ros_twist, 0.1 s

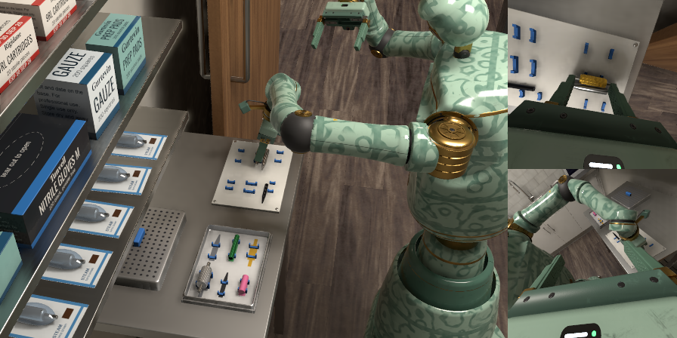R 407 -93 324, 4 88 -48, 96 -16 -21, 110. L 565 40 36, 26 3 -96, 13 -99 0, 62. Camera 116 1461 1189, 24 -73 -63, -95 -32 0

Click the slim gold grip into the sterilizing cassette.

right_twist: {linear: {x: 0.000, y: 0.001, z: 0.000}, angular: {x: 0.00, y: 0.00, z: 0.00}}
right_gripper: {position: 0.110}
left_twist: {linear: {x: 0.003, y: 0.003, z: -0.019}, angular: {x: 0.00, y: 0.00, z: 0.00}}
left_gripper: {position: 0.062}
